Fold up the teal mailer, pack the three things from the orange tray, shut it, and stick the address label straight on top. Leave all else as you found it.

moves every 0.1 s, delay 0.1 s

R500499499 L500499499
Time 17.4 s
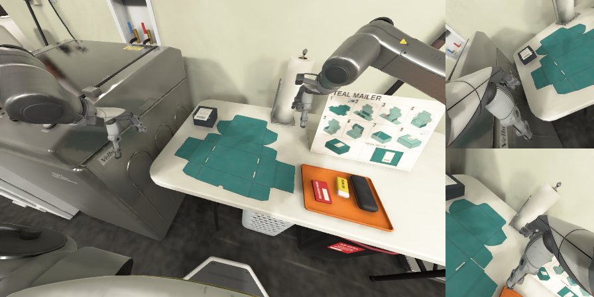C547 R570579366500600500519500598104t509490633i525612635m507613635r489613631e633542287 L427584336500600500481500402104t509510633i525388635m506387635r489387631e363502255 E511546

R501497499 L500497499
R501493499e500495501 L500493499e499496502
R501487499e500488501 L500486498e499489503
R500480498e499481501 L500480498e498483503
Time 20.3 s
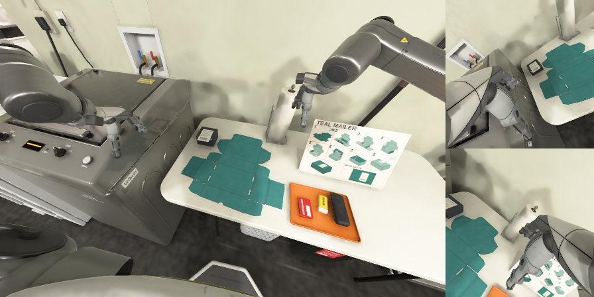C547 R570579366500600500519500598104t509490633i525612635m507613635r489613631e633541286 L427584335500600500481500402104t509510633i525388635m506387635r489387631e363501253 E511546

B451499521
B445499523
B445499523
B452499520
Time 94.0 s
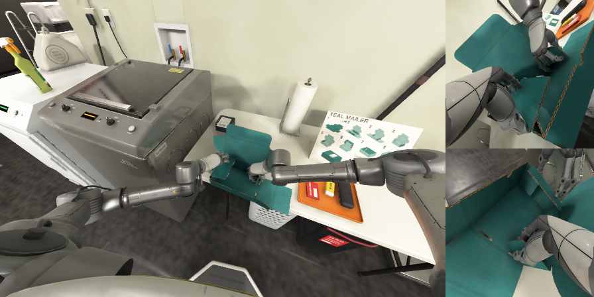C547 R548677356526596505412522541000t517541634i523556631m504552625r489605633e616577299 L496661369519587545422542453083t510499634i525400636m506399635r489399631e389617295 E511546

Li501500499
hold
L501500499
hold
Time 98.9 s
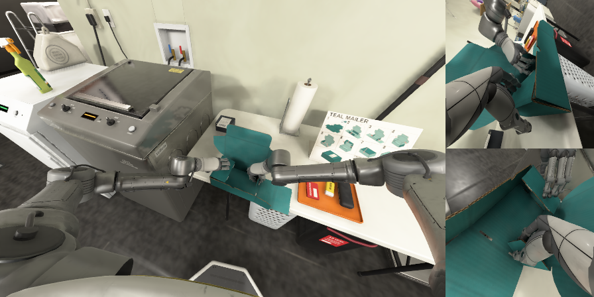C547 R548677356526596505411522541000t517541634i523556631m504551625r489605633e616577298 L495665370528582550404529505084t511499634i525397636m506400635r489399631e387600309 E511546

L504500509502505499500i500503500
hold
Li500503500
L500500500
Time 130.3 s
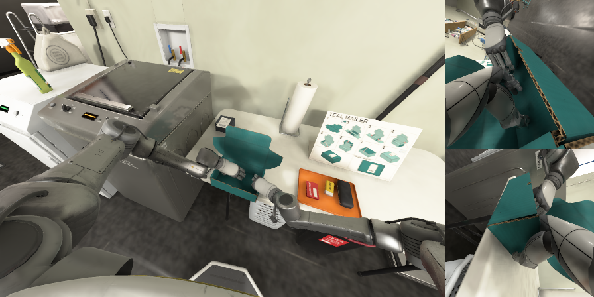C546 R549677351525573564418481554007t517539633i524560633m507564636r489570631e626608267 L515678366520591537407506536059t513486634i524410635m507412635r489411631e416582335 E511546

R498507498508501492500t498511497
R498508498508500493500t500510497
R498508498t501511497i500498500m499494498
Rt501512496
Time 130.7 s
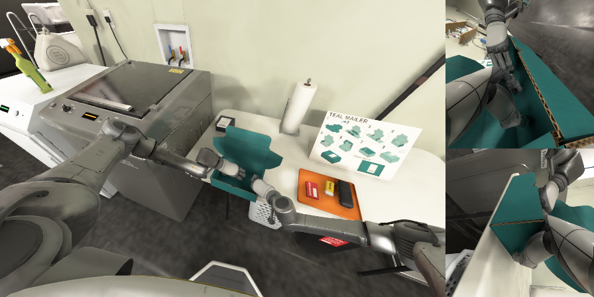C546 R549676351530569566418483554007t517539633i523560633m507563636r489570631e625609267 L515678366520591537407506536059t513486634i524410635m507412635r489411631e416582335 E511546

Rt501512496
Rt501512496i500498499m500494497
Rt500506499i500499500m500497499
Rt500501500i500501500m500501500
Rt500499500r500501500
Ri500501500m500501500
R500508498506501496500t500500499i500502500m500501500r500502500
Rt500500499i500502500m500502500r500502500
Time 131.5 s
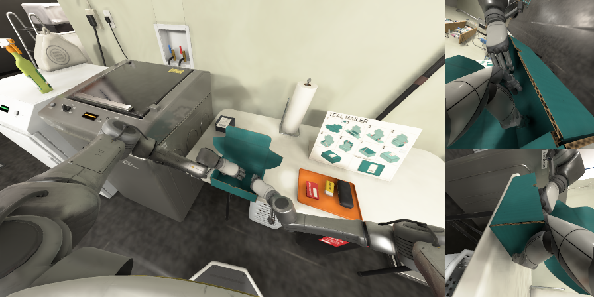C546 R549676351530569566418483554011t516536634i523561634m506564636r489571631e625610267 L515678366520591537407506536059t513486634i524410635m507412635r489411631e416582335 E511546

Rt499496500i500505501m500505500r500505500
Rt498490500i501510501m500510499r500509500
Rt498488500i501514501m500511499r500511501
Rt498488501i501514501m500512500r500512501
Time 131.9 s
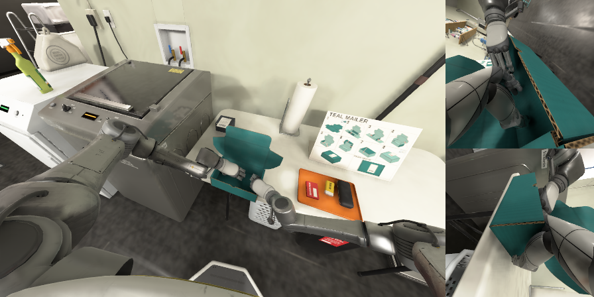C546 R549676351530568566418483554025t515529634i524569635m506572635r489578631e625610267 L515678366520591537407506536059t513486634i524410635m507412635r489411631e416582335 E511546

Rt498489500i500513500m500511500r500511500
Rt498489500i500512500m500511500r500511500
Rt499493500r500507500
Rr500503500
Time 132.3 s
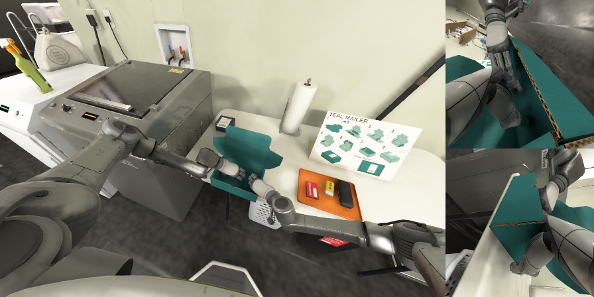C546 R549676351530568567418483554057t513514634i524587635m506587635r489594632e625610267 L515678366520591537407506536059t513486634i524410635m507412635r489411631e416582335 E511546

Rr500499500
Rr500498500
Rr500497500
Rr500497500
Rr500497500
hold
R500505498
R500499498r500499500
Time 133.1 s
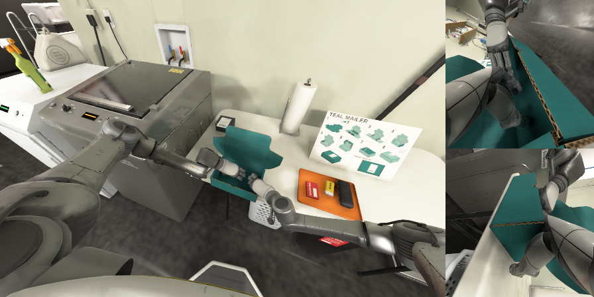C546 R549676351530568566418483554059t512513634i525588635m506588635r489590631e625610267 L515678366520591537407506536059t513486634i524410635m507412635r489411631e416582335 E511546

R499487496e502497501
R496473491e506491503
R493462487e509486503
R492458485e509485503
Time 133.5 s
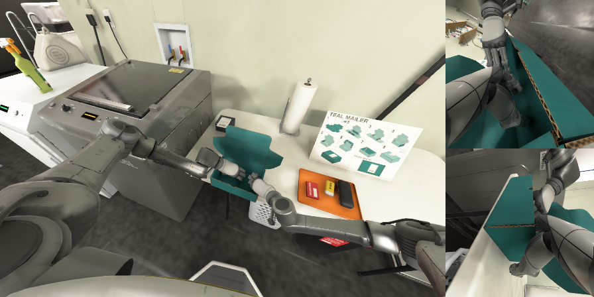C547 R548668348532565569418483554059t512513634i525588635m506588635r489589631e628606267 L515678365520591537407506536059t513486634i524410635m507412635r489411631e416581335 E511546

R494460486500502500500e508487503
R498466488497506503500e505491503
R502474492494510506500e502494504
R505483496492513507500
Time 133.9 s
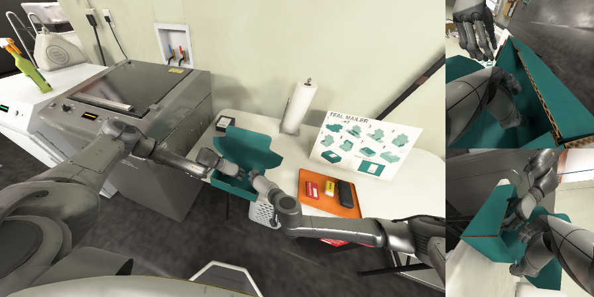C547 R546653342533568566421482559059t512513634i525588635m506588635r489589631e630601268 L515678365520591537407506536059t513486634i524410635m507412635r489411631e416582335 E511546

R507489499492515508500
R508492500491516509500
R508494501491516509500
R508494502491515509500
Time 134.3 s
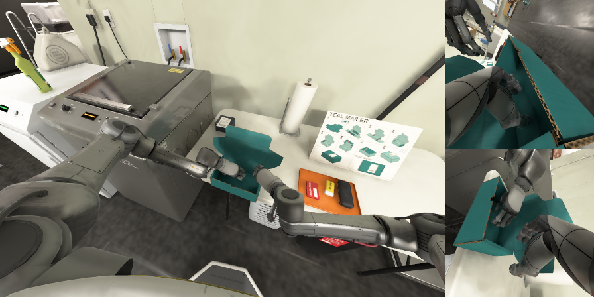C547 R550648341536580549438482576059t512513634i525588635m506589635r489589631e630602269 L515678365520591537407506536059t513486634i524410635m507412635r489411631e416581335 E511546

R509494502492515509500e498498504
R510494501492515508500
R510494501491515508500
R509494501491515509500
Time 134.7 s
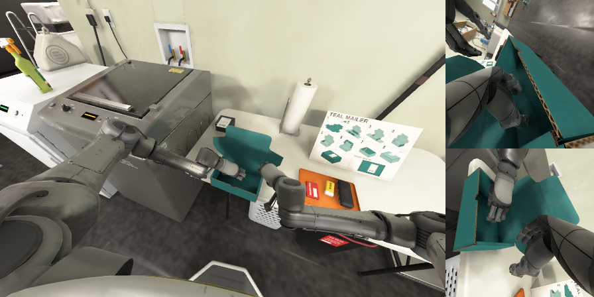C547 R553647341534588533455484588059t512513634i525588635m506589635r489589631e629601270 L515678365520591537407506536059t513486634i524410635m507412635r489411631e416582335 E511546

R509494502491515509500
R510494502491515509500
R510494501491515508500
R510494501492515508500e501495503
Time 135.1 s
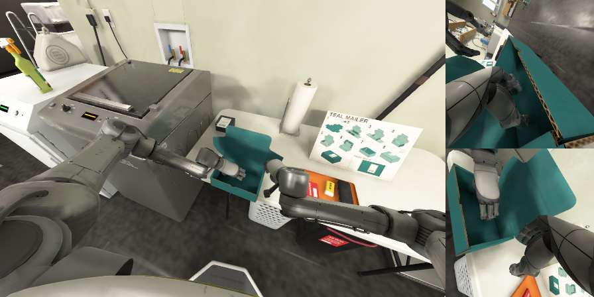C547 R558645341525596511480494598059t512513634i525588635m506589635r489589631e629601271 L515678365520591537407506536059t513486634i524410635m507412635r489411631e416582335 E511546

R510494501492515509500
R511494502491515509500
R511495501491515509500
R510495501491515508500
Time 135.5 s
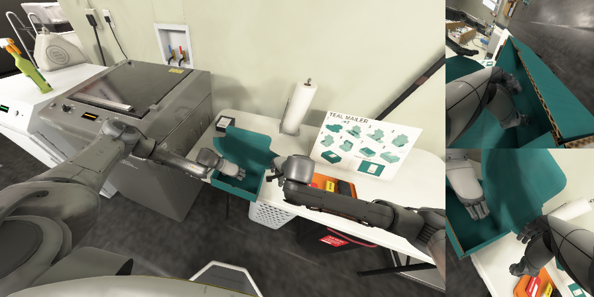C547 R561643340513599494501505600059t512513634i525588635m506589635r489589631e630599271 L515678365520591537407506536059t513486634i524410635m507412635r489411631e416582335 E511546

R510495501491515508500
R511495501491515509500
R511495501491515509500
R511495501492515509500
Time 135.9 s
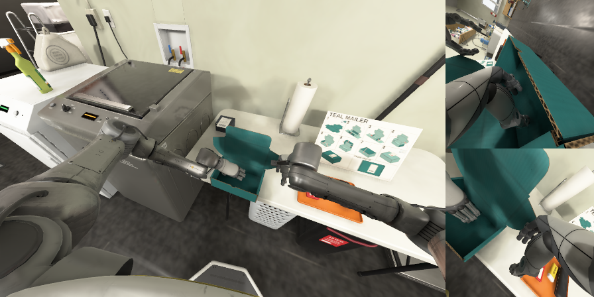C547 R565641340498598480522520596059t512513634i525588635m506589635r489589631e631599270 L515678365520591537407506536059t513486634i524410635m507412635r489411631e416582335 E511546

R510495501493513508500
R508497500494510506500
R505498500496507503500
hold
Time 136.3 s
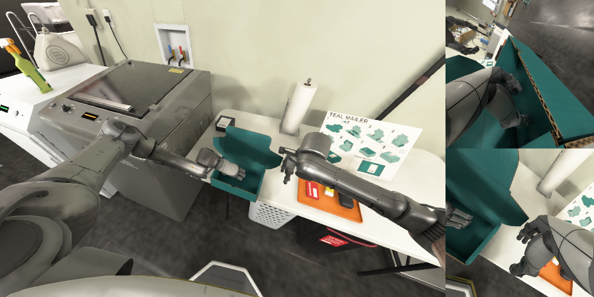C547 R569639340483595472535532588059t512513634i525588635m506589635r489589631e631598269 L515678365520591537407506536059t513486634i524410635m507412635r489411631e416582335 E511546

hold
R499500500500500500500
hold
R501501504
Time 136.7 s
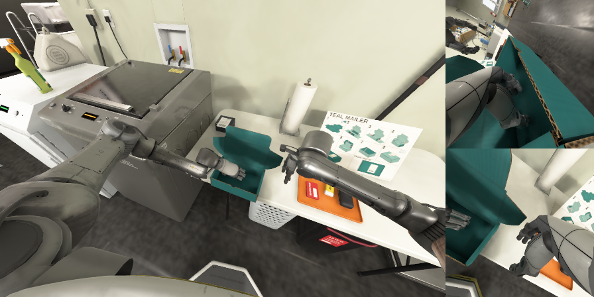C547 R569639340482594472536533587059t512513634i525588635m506589635r489589631e631598270 L515678365520591537407506536059t513486634i524410635m507412635r489411631e416582335 E511546

R504503510
R507506519
R510510528e495497512
R504511530501500499500
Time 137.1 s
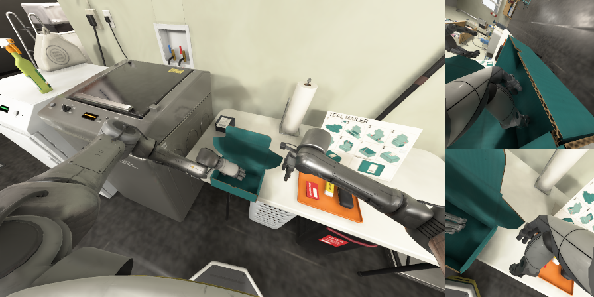C547 R572642347482594471536533587059t512513634i525588635m506589635r489589631e630597273 L515678365520591537407506536059t513486634i524410635m507412635r489411631e416582335 E511546

R493510524
R484507512502500500500
R480506500504500502500
R482505489508501504500
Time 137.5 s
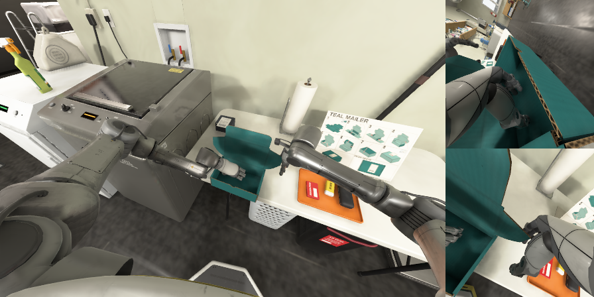C547 R568645353483595473536532588059t512513634i525588635m506589635r489589631e626598277 L515678365520591537407506536059t513486634i524410635m507412635r489411631e416581334 E511546

R485505481511501505500
R486505478514502506500
R485505480516502506500
R483506484518502504500
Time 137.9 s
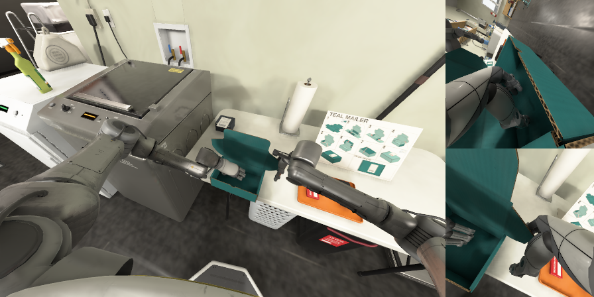C547 R561647346475596493536517592061t512513634i524591635m506589635r489589631e627608265 L515678365520591537407506536059t513487634i524410635m507412635r489411631e415582335 E511546

R481506488518502501500i501496501
R479507491518502499500i502495501
R478506494518502497500i502495500e484524484
R477506498517501494500i502496500
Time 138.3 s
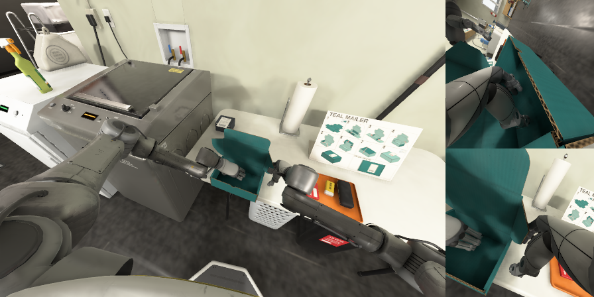C547 R553649344476595518540492591059t512513634i525589636m506589635r489589631e623619255 L515678365520591537407506536059t513486634i524410635m507412635r489411631e416582335 E511546

R477505504516499491500i501496500
R477505509514497489500
R479504513512495487500
R483503517510494486500
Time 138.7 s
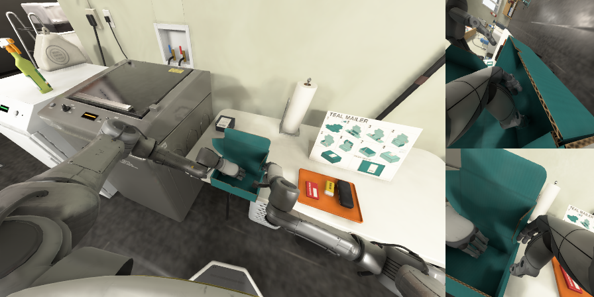C546 R546651348490592537534468589057t512513634i525585636m506589635r489589631e614625257 L515678366520591537407506536059t513486634i524410635m507412635r489411631e416582335 E511546

R488502521508493486500i501501499
R494502523506492487500i501503499e497491522
R498502523504493489500i501504500e500488521
R501502520502495491500i501504500
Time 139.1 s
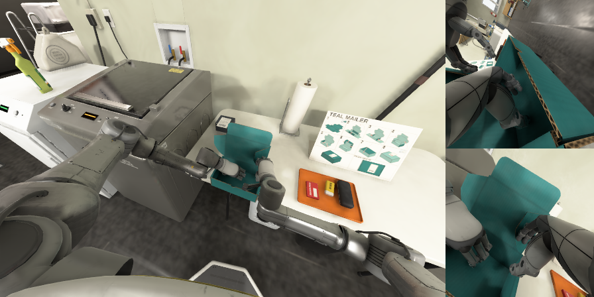C547 R543652357503589545518455587057t512513634i526586635m506587635r489589631e612623265 L515678366520591537407506536059t513486634i524410635m507412635r489411631e416582335 E511546

R501501517501497494500i500502500m501502500
R502501512i499501500m501503500
R502501506500499499500
R501500501m501504501
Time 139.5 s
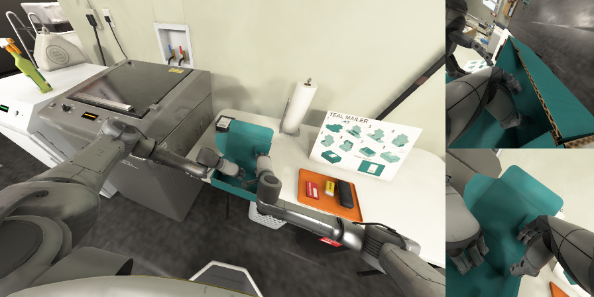C547 R544652362507588546513453587058t512513634i525589635m506586635r489589631e611621268 L515678366520591537407506536059t513486634i524410635m507412635r489411631e416582335 E511546

Rm501505501
R500500500500500500500m501505501
hold
Rm500505500
R500500500m500505500
R500500498499501501500
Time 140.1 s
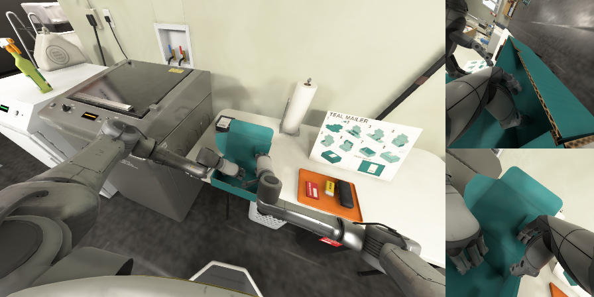C547 R544652362507588547513453587059t512513634i525589635m507587635r489589631e611622268 L515678366520591537407506536059t513486634i524410635m507412635r489411631e416582335 E511546

R500499495499501503500m500506501
R500499492499502504500
R501499490499502505500
R500499487498503506500m500501500
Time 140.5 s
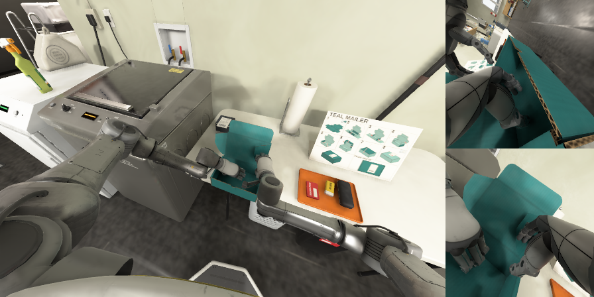C547 R544652359504589546517454587061t512513634i525589635m507592636r489589631e612623265 L515678365520591537407506536059t513486634i524410635m507412635r489411631e416582335 E511546

R500499486498503506500e502503492
R500499486498504507500m499500499
R501499487497504507500m499499499 L497505498
R502499487496503507500m500498500 L496497496
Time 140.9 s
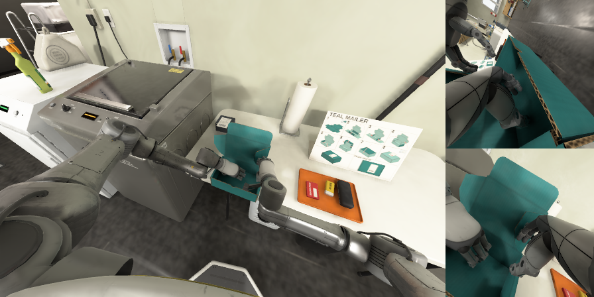C547 R544651353497590543526459588060t512513634i525588635m506591635r489589631e612625261 L515678365520591537407506535059t513486634i524409635m507412635r489411631e416582335 E511546

R505498488496502506500m500497500 L495483493
R506497489496502506500 L495465489
R506497490496503506500 L490454487t500501500
R507498490495503506500 L482452489
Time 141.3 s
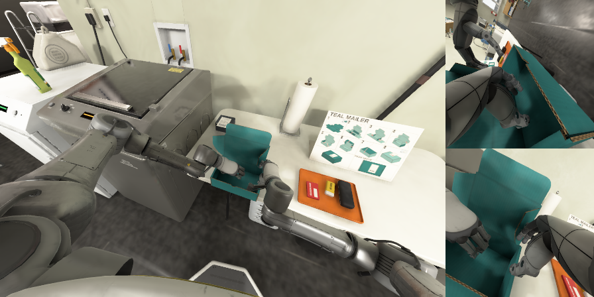C547 R546651348490592538532467589059t512513634i525588635m506588635r489589631e615625256 L512666361519591537406506535057t513485634i525411635m507412635r489411631e409573334 E511546

R507497491495502505500 L474454492499499500500
R506498490495502505500e508495496 L469457495t500501500
R504497489496502504500 L470465498497495501500
R500496487498501503500 L476474503495489502500
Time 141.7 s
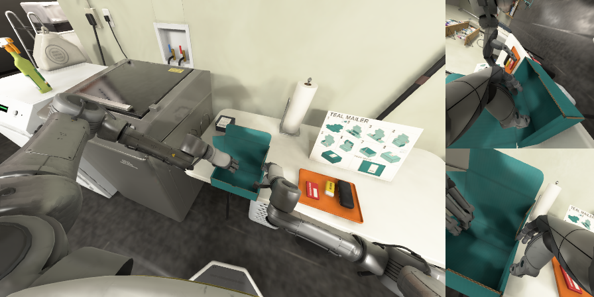C547 R548650344484594532537476590059t512513634i525588635m506588635r489589631e618624254 L500649359518591536405506532058t513486634i525411635m507412635r489411631e398556331 E511546

R497496485 L483484506493485502500
R494495483 L487490509492483502500
R493496482499500500500 L489494510492482503500
R492495483 L491496510492482503500
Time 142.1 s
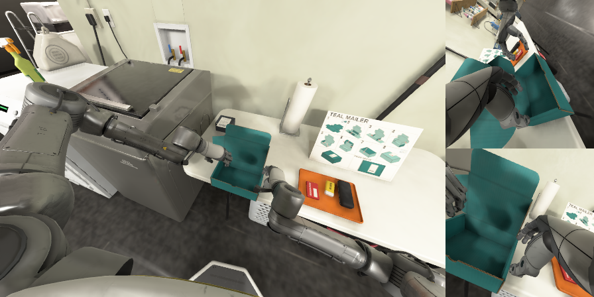C547 R546648337483594531537477590059t512513634i525588635m506588635r489589631e617626250 L494644363507595529400505508058t513486634i525411635m507412635r489411631e394551329 E511546

R491496486499500499500e495503502 L492496509493482503500
R490498490498500499500e493503507 L492496509493482503500
R489500496497500499500e490503511 L491497510493482503500
R488501501496501498500e487504515 L491497510493482503500
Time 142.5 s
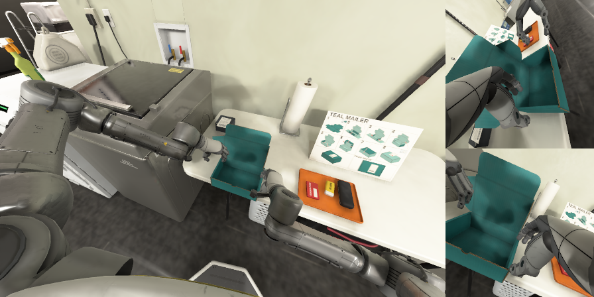C547 R542648333484594529537479590059t512513634i525588635m506588635r489589631e614627252 L490643367497598518402500481058t513486634i525411635m507412635r489411631e394550330 E511546

R487502505495501498500 L492496510493482502500
R487504509494500497500 L492496510492482502500
R486504513493500497500 L491497510492482503500
R485505514493501497500 L491497510493482503500
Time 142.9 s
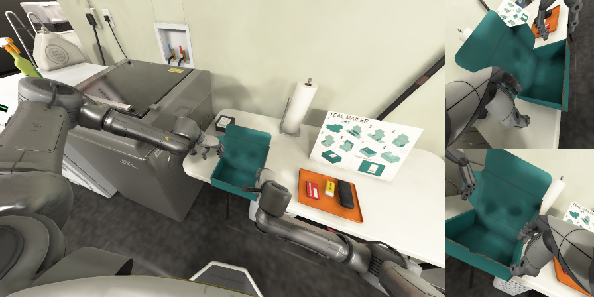C547 R537649337488597521537485592059t512513634i525588635m506588635r489589631e607628260 L486642371491599505410494457058t513486634i525411635m507412635r489411631e395548330 E511546

R485505515493501496500 L491496510493482503500
R485505515493501496500 L491496510493482503500e510492505
R485504514493501497500 L492496510493482503500
R485505514493501497500e479494525 L492497510493482503500
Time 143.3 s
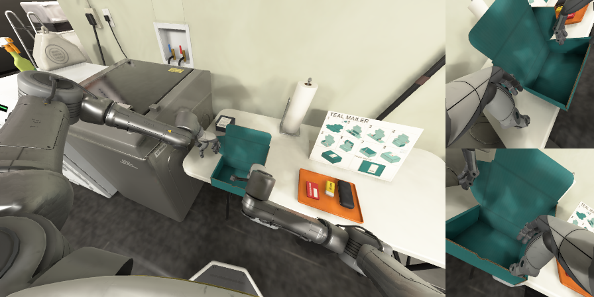C547 R530652342493599510538493592059t512513634i525588635m506588635r489589631e597628270 L482641375487599491425485436058t513486634i525411635m507412635r489411631e397545331 E511546

R486505514493501497500 L491496510493483503500
R487505513494500497500 L491497510492482503500
R489503511495500498500 L491496510492482503500
R492502508496500498500 L491496510493482503500
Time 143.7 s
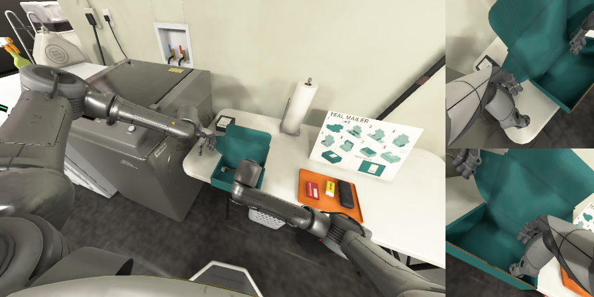C547 R525654348497600501539500592059t512513634i525588635m506588635r489589631e590626278 L478640379488596476444474421058t513486634i525411635m507412635r489411631e400542332 E511546

R494501505497500499500 L492497509494484502500
R496501504498500499500 L494497506495488502500
R497500502 L496497504497492502500
L499498501
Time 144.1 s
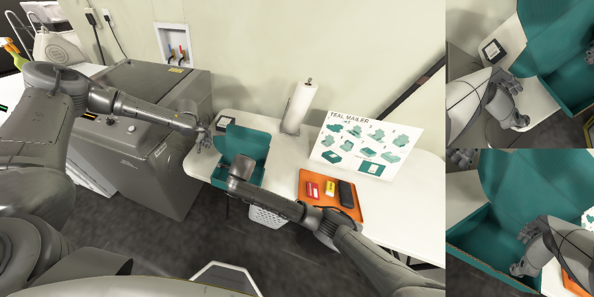C547 R523655350499600497539503592059t512513634i525588635m506588635r489589631e586625281 L475639381491594467460466415058t513486634i525411635m507412635r489411631e402541333 E511546

hold
hold
hold
R501500499
hold
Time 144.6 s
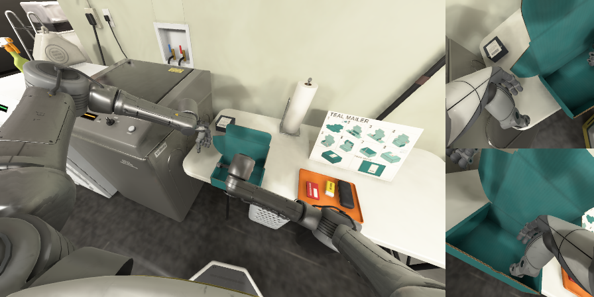C547 R523655350499600497539503592059t512513634i525588635m506588635r489589631e586625281 L475639382491594467461466414058t513486634i525411635m507412635r489411631e402541333 E511546

hold
L500498498
hold
hold
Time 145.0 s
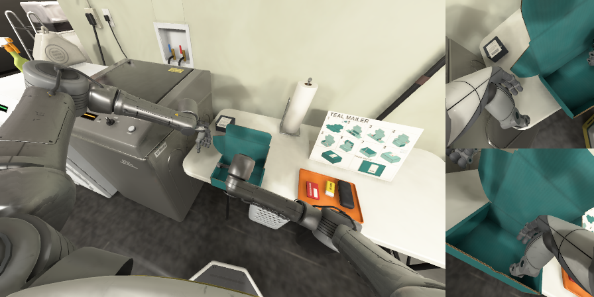C547 R523655350499600497539503592059t512513634i525588635m506588635r489589631e586625281 L475639381491594467461466414058t513486634i525411635m507412635r489411631e402541333 E511546

hold
R501506501
R502515503 L502500500
R503527506 L504502506
R503535508500499500500e501503496 L506504513500499500500e515504507
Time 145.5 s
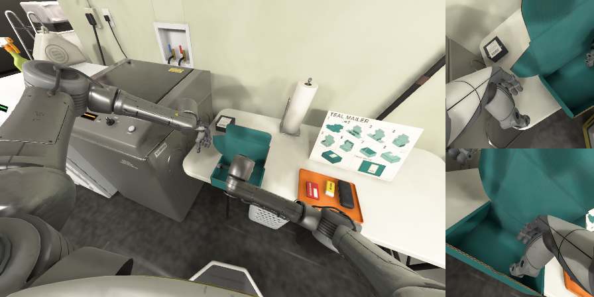C547 R523658351499600497539503592059t512513634i525588635m506588635r489589631e586626280 L475639382491594467461466414058t513486634i525411635m507412635r489411631e402541333 E511546

R503537508e500503497 L510507523e522507510
R503534507501499500500e499503496 L515509528501499500500e527512512
R502527504 L520509518502499500500e526514511
R501519501 L522508503502499499500e518511507
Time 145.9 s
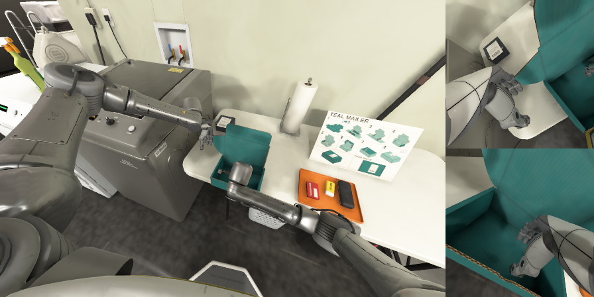C547 R524673354500600497538503592059t512513634i525588635m506588635r489589631e586627279 L478642390491594467462466414058t513486634i525411635m507412635r489411631e410544337 E511546

R500513498 L517505489502499497500
R500509498 L509503481502499495500
L500504476503499491500
L494505475505499487500
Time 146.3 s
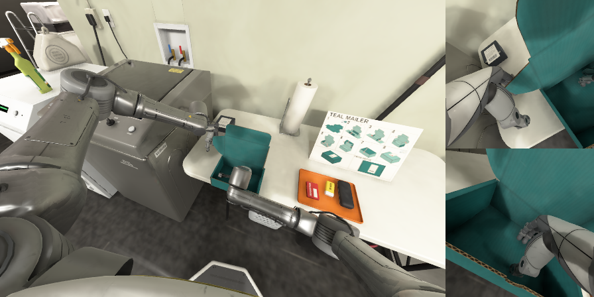C547 R524678356500600499538501593059t512513634i525588635m506588635r489589631e585629278 L485645389495595469462469413059t513486634i525411635m507412635r489411631e412547338 E511546

L495505476506498484500i500501500
Ri500501501m501501501 L498506476508498484500i500502500
R501508498 L503506477510498485500i500504500
Ri501501501 L507506478512498486500i501506500
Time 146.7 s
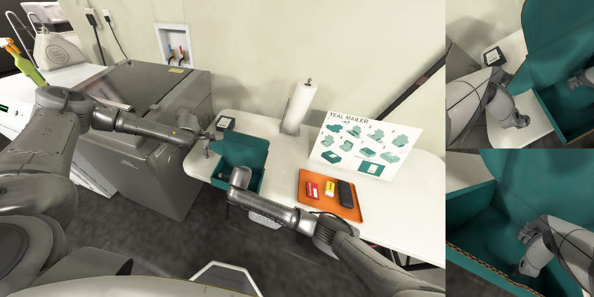C547 R524678356500600500538500593059t512513634i524587635m506588635r489589631e585629278 L485647379517597480460488409060t513486634i524408635m507412635r489411631e392561328 E511546

Ri501502501 L510506479514498488500
Rm501502502 L513506481515499490500i501506500
Rt500501500 L518505484517500493500i501505500e494549479
L521504488518502495500
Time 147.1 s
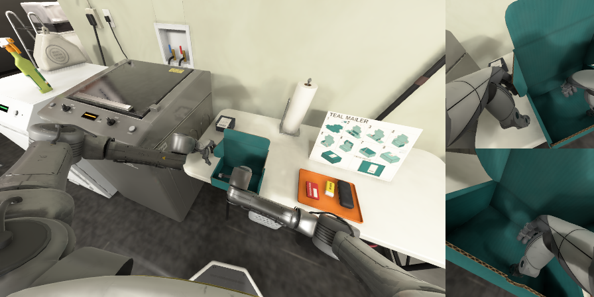C547 R524678356500600500538500592059t512513634i525587635m507588635r489589631e586629278 L489650373531595500463513408059t513487634i524411636m507412635r489411631e385581318 E511546

Ri501503501 L524504492518504498500i502504500
Rm500503501 L525504497518505500500
L525504503517507503500i502500500
Ri501503500 L524503509516508505500i501498500
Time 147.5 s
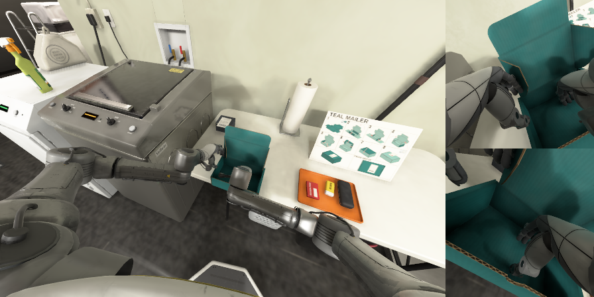C546 R524678356500600500538500592058t512513634i525587636m507588635r489589631e585629278 L498651371533592523459536416056t513487634i525417635m507412635r489411631e390595314 E511546

Ri501503500 L521503514513507505500i501496500
L517503515509505504500i500496500e517505509
Ri501503500 L513502514506504504500
Rm500503501 L510501511505503503500m501497500
